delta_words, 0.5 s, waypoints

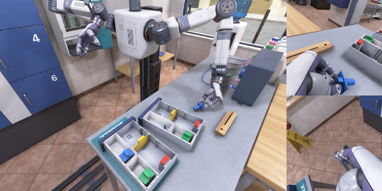R -274 252 693, 28 56 -78, -93 36 -7, 96, tips 15 -12 123, 21 106 124, 4 106 125, -13 107 122, -28 104 102. L 320 509 555, -71 65 -25, -34 -1 94, 1, tips 15 -34 124, 16 -56 126, 7 -44 69, -10 -40 61, -21 -40 55. Base. Camera 1424, 0 62 78, 100 1 0

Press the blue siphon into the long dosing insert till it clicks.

R left 1 L left 26 up 74 near 18 tipaway 2 cw 6 tipright 9 close 1t501488496i502511496m500500495r500500497l500500497 B500500500
